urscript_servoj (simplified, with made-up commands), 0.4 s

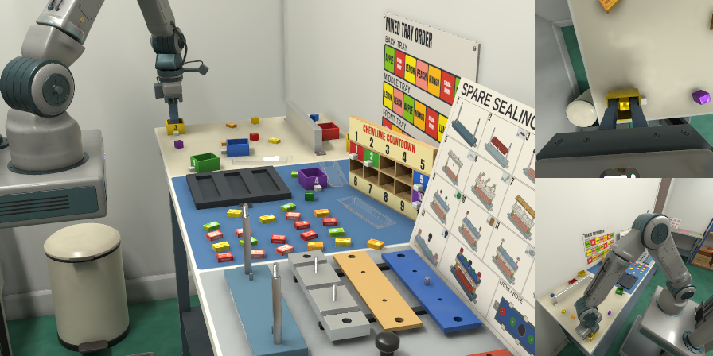R joints -41 37 12 111 -14 33 65, 359 370 23, 1 0 -100, -4 -100 0, 22. Torso joints 505. Base. Camera 205 -1472 558, 20 91 -36, 97 -22 -3
servoj([-0.7206, 0.6383, 0.2163, 1.9444, -0.2423, 0.5791, 1.1365])
rq_move(204)
set_torso([0.505])
set_base([0.000, 0.000, 0.0000])

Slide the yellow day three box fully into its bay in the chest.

servoj([-0.6905, 0.5940, 0.2480, 1.9544, -0.2411, 0.6086, 1.0721])
set_base([0.000, 0.000, -0.0003])
